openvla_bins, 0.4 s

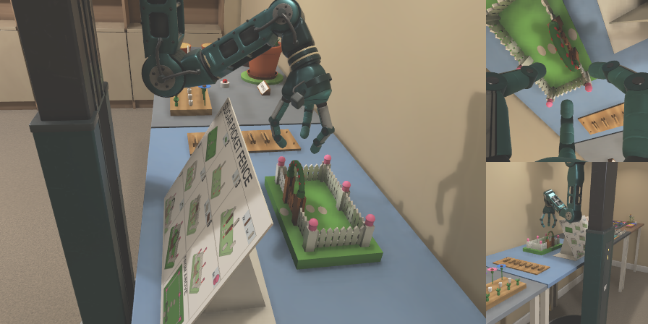R 122 -47 787, -3 86 51, -65 -41 65, 59, tips 0 -38 152, 33 19 153, -33 19 152. Base. Camera 559, 5 -86 -51

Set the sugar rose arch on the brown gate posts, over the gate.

121 78 143 128 128 128 103 128 128 128 128 128 128 128 128 128 128 128 128
